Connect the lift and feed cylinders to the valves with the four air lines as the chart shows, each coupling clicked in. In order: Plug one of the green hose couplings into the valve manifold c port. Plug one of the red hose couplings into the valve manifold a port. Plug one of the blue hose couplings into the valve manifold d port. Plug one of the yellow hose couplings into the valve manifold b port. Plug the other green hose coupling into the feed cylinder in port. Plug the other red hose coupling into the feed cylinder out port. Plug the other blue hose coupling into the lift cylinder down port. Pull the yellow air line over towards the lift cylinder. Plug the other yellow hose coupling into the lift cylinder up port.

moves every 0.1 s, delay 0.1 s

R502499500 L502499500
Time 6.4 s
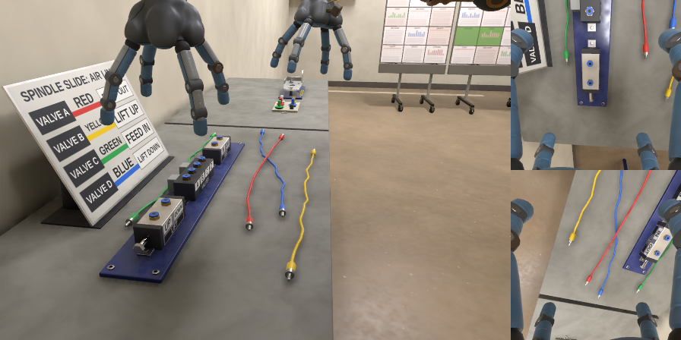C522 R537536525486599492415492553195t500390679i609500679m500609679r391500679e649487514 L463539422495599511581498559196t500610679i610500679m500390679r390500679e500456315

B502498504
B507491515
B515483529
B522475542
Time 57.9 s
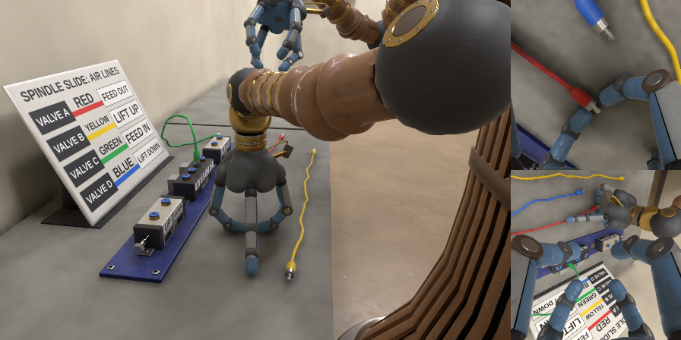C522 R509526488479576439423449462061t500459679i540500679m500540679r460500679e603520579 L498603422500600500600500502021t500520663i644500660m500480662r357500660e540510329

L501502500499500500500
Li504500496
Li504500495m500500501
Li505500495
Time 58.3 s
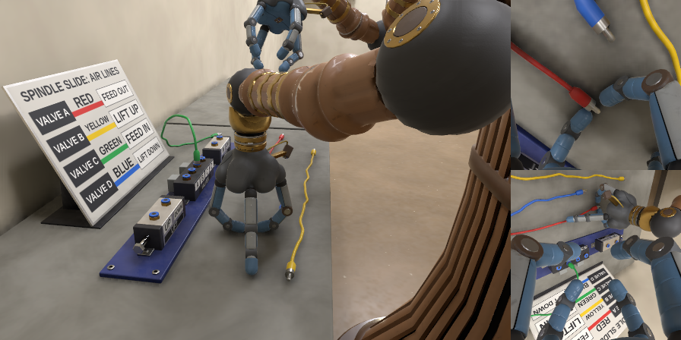C522 R509526488479576439423449462061t500459679i540500679m500540679r460500679e603520579 L498603422500600500600500502021t500520662i644500659m500480662r357500660e540510329

L501501499t500498501i503500496m500502501r497500497
L501499499t500496501i502500498m500504501
L500496499t500495500m500505500
Lt500495500m500505500
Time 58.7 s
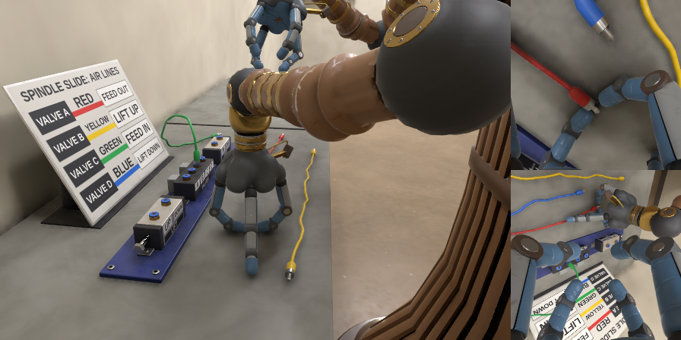C522 R509526488479576439423449462061t500459679i540500679m500540679r460500679e603520579 L498603422500600500600500502017t500518663i644500659m500481663r357500661e540510329

Lt500495500m500506500
Lt500495500m500505500
Lt500497500m500501500
Lt500494495i501500499m500510492r498500498
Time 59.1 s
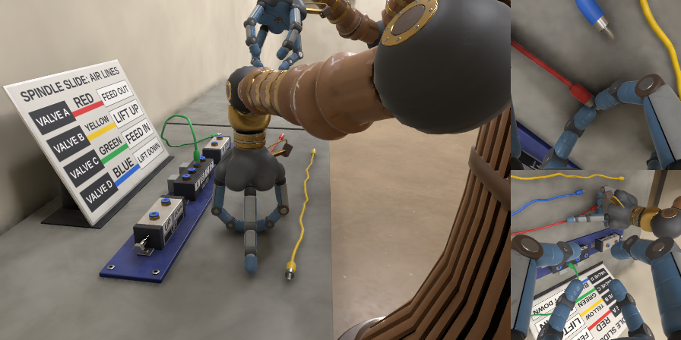C522 R509526488479576439423449462061t500459679i540500679m500540679r460500679e603520579 L498603422500600500600500502004t500511663i643500660m500488664r358500661e539510329

Lt500491492i497500503m500516487r503500502
Lt500491492i493500506r507500505
L501499500t500493495i492500506m500511492r507500505
L501498500i491500507r504500503
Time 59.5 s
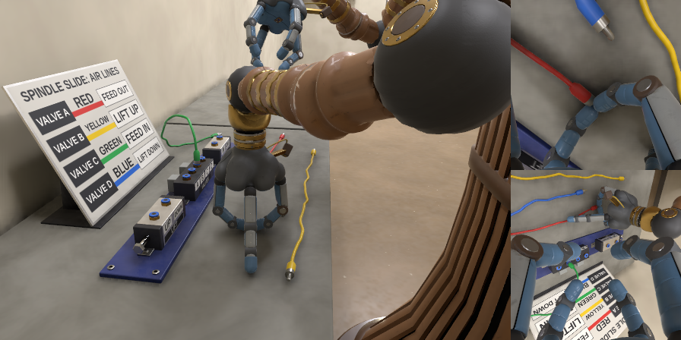C522 R509526488479576439423449462061t500459679i540500679m500540679r460500679e603520579 L498602422500600500600500502000t500509661i641500662m500491661r366500667e539510329

L501497500t500492494m500512490
L501493500m500513490e496496499
L501486500t500491493i496500503m500514489r497500498e495494497
L500475500i499500500m500515488e495492495
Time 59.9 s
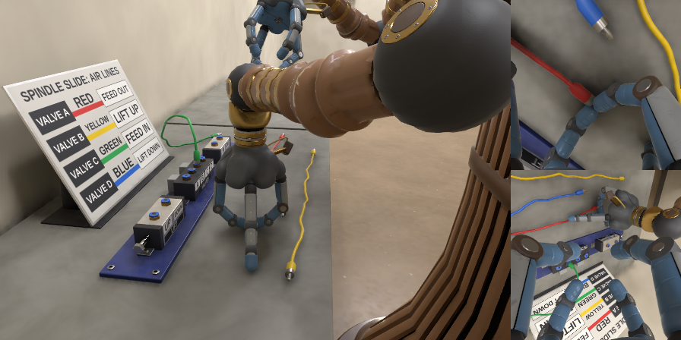C522 R509526488479576439423449462061t500459679i540500679m500540679r460500679e603520579 L498600422500600500600500502000t500509661i633500668m500490661r370500671e538508328

L501466500501500500500t500490492m500516487e495491493
L502462500504501499500e499489489
L501462499507501499500t500489491i504500497m500517486r499500499e504489485
L501467499511502499500m500518485r499500499
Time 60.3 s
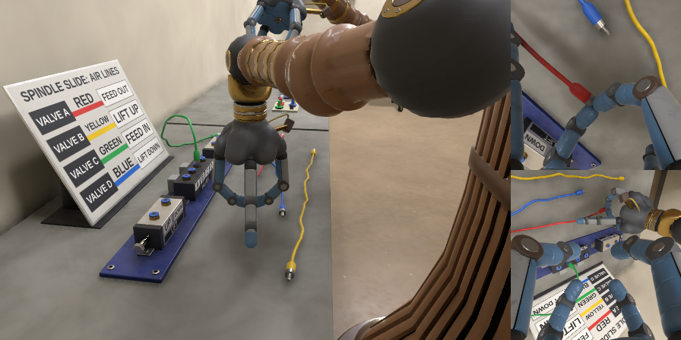C522 R509526488479576438423449462061t500459679i540500679m500540679r460500679e604520578 L498585422500600504600500501000t500509662i628500672m500491661r367500668e539503323

L501473500514503499500t500488490
R501498494 L501477500517503498500m500519484
R500497488 L502479501518503498500
R498494478 L501480500518503499500t500487489m500520482
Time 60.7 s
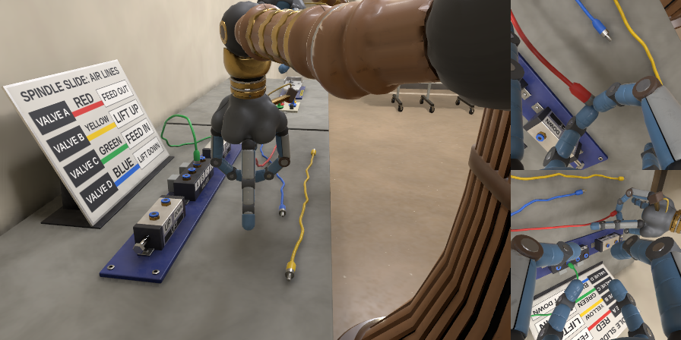C522 R509525487480576438423449462061t500459679i540500679m500540679r460500679e602520578 L499574423503597525600498497000t500509662i629500671m500491662r370500670e549502313

R496492469 L501480500518504499500
R495490460 L501480500519504498500t500486488i504500497m500522481r497500498
R494489455499500500500 L501481501519503498500
R494491453 L501481501519503499500t500485487i503500498m500523479
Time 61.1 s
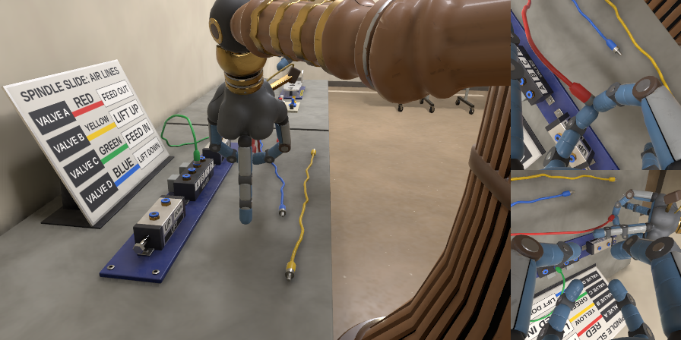C522 R507523475480576439423449462061t500459679i540500679m500540679r460500679e591521574 L499566424506588547600498491000t500509662i629500671m500491662r370500670e558501308

R495496455 L501481501518503499500
R496504459 L501482501517503499500t500484486m500524477r501500500
R496513464e483505482 L502484502515503499500
R497523469 L502488502510502499500t500483485i501500499m500525476
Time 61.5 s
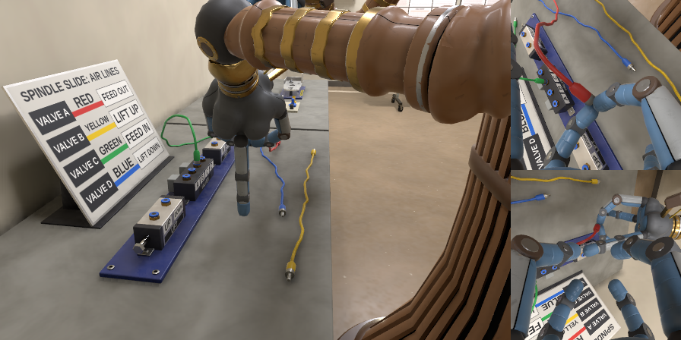C522 R504522453481576438423450462061t500459679i540500679m500540679r460500679e574523563 L499556425510571570599500486000t500509662i630500670m500491662r370500670e571505307

R497529473 L501493501506501499500t500483484m500526475
R498528476 L501496501
R498525480 L501498501501500500500t500482483i502500499m500527473r495500497
R499518487
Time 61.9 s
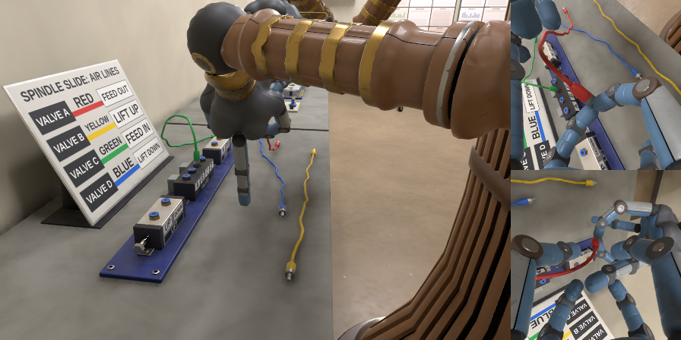C522 R502534440481576438423449462061t500459679i540500679m500540679r460500679e575527556 L499553426512565575599500484000t500509662i627500672m500491662r375500673e572506307

R500511493 L501500501m500528472r496500497
R501504498
R502501500
Li499500500r504500502
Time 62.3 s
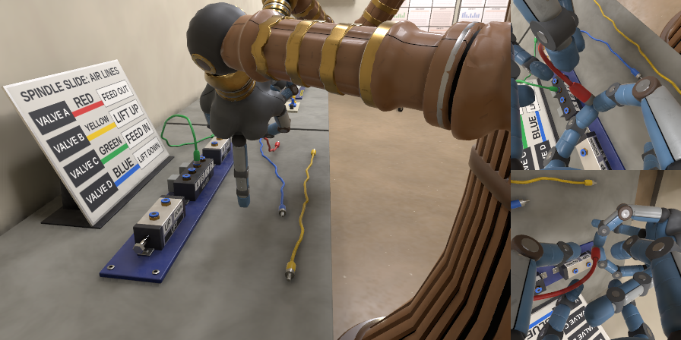C522 R501538437480576438423449462061t500459679i540500679m500540679r460500679e576528554 L499553426512565575599500485000t500509662i630500671m500491662r371500671e572506308

Lr506500503
Li498500501r506500504
Li495500503r506500503
R501499502 Li493500504
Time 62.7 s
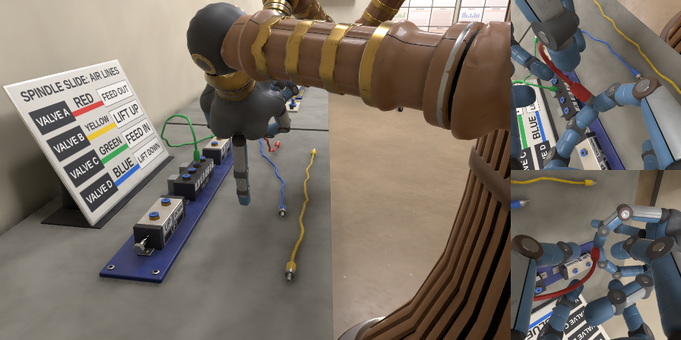C522 R502538437480576438423449462061t500459679i540500679m500540679r460500679e576528554 L499554426512565575599500485000t500509662i628500671m500491662r376500674e572506308

L502500502i495500503r502500500
Li497500501r502500501
Li498500501r504500501
hold
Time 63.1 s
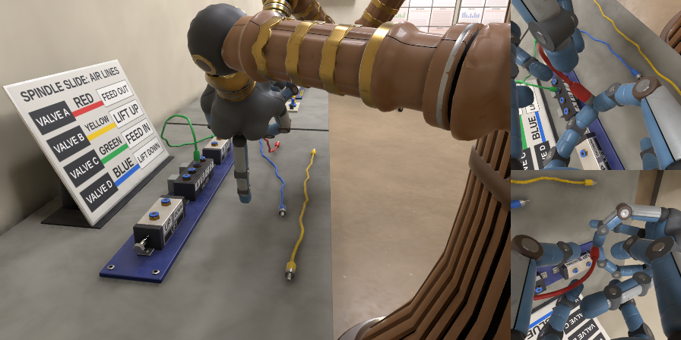C522 R501538437480576438423449462061t500459679i540500679m500540679r460500679e576528555 L499554426512565575599500485000t500509662i622500675m500491662r380500675e572507308

Li497500501r503500501
R501501500t500504500i496500500m500495500r505500500
R501505497
R500509494t500504500i496500500m500495500 Li497500501
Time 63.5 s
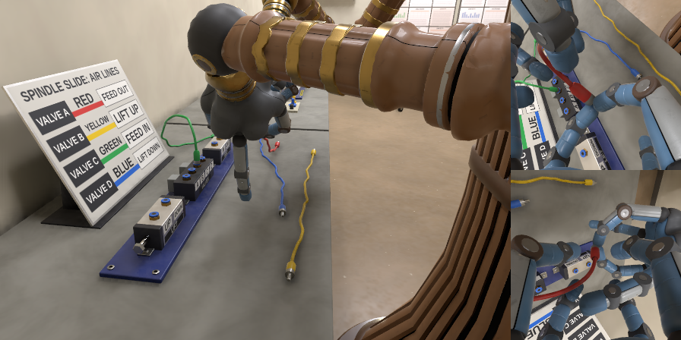C522 R501539437480576438423449462059t500460678i539500679m500539679r461500679e576528554 L499554426512565575599500485000t500509662i619500676m500491662r384500677e572507308

R499512492500500501500t500504500i495500500m500495500r505500500
R499512492t500504500m500495500r505500500
R500511492t500504500i495500500m500495500r505500500
R501509494t500504500i495500500m500495500r505500500
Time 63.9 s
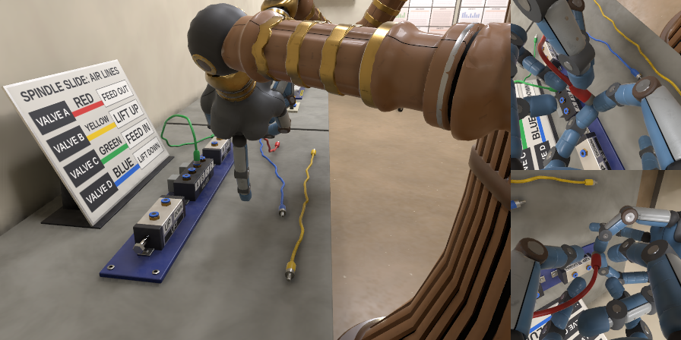C522 R501544433480576438423448462046t500467678i533500679m500532679r468500679e576530551 L499554426512565575599500485000t500509662i616500677m500491662r384500677e572507308

R501506496t500504500i495500500m500495500r505500500
R501503498t500504500i495500500m500495500r505500500
Rt500504500i495500500m500495500r505500500
Rt500504500i495500500m500495500r505500500
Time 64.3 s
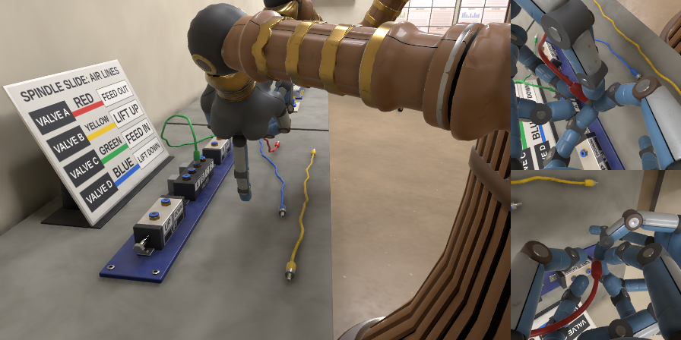C522 R500547431480576438423448462037t500471678i529500679m500527679r473500679e577530550 L499554426512565575599500485000t500509662i616500677m500491662r384500677e572507308

R501499501t500504500i495500500m500494500r505500500
Rt500504501i495500500m500494500r505500500
Rt500504501i495500500m500494500r505500500
Rt500505500i495500500m500494500r506500500
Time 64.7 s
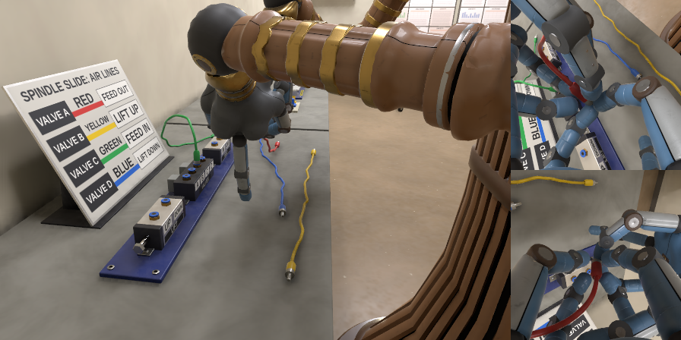C522 R500547431479576438423448462026t500476679i523500679m500521679r478500679e577530550 L499554426512565575599500485000t500509662i616500677m500491662r384500677e572507308

Rt500506500i494500500m500494500r506500500
Rt500506499i494500499m500498499r506500499
Rt500505500i494500500r502500500
Rt500505500i494500500r501500499
